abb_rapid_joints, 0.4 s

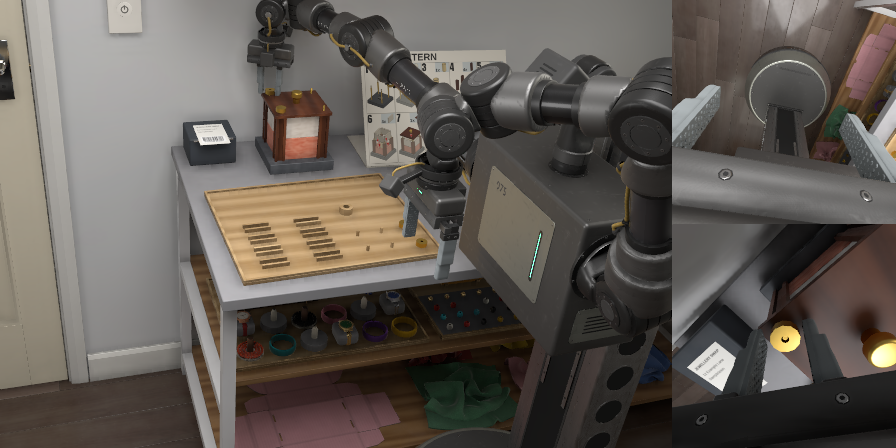R joints -43 121 -49 28 43 82 -88, 351 -854 176, 0 -1 -100, -87 49 0, 34. L joints 162 15 -122 117 -45 56 -165, 370 112 307, 0 0 -100, 0 -100 0, 110. Torso joints 569. Base. Camera 896 1039 982, -32 -79 -52, -94 33 8
T_ROB_R: MoveAbsJ [-42.8,121.0,-49.4,28.2,43.1,81.5,-87.9], vmax, fine, tool0;
T_ROB_R: g_MoveTo 33.9;
T_ROB_L: MoveAbsJ [161.5,14.5,-122.4,116.8,-45.5,56.4,-164.7], vmax, fine, tool0;
T_ROB_L: g_MoveTo 110.0;
Set_torso [568.8];
Set_base [0.0,0.0,0.0];

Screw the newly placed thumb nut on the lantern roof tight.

T_ROB_R: MoveAbsJ [-48.3,116.3,-39.4,17.5,50.2,89.2,-135.2], vmax, fine, tool0;
T_ROB_L: MoveAbsJ [161.5,14.6,-122.4,116.9,-45.5,56.4,-164.6], vmax, fine, tool0;
